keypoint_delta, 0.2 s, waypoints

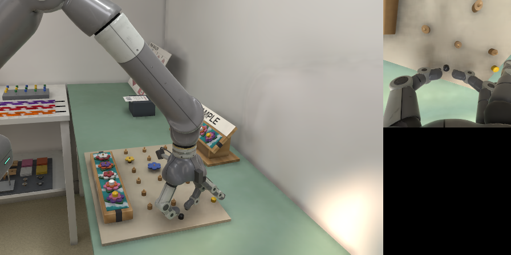R 12 552 755, 2 100 2, 74 -3 67, 20, tips 0 -23 158, 30 125 157, 0 20 160, -30 123 159. Base. Camera 585, 3 38 93, 100 -7 0

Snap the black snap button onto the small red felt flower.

R499511500508499505495499494t500505499i500500500m500496500r500502498 B500500500
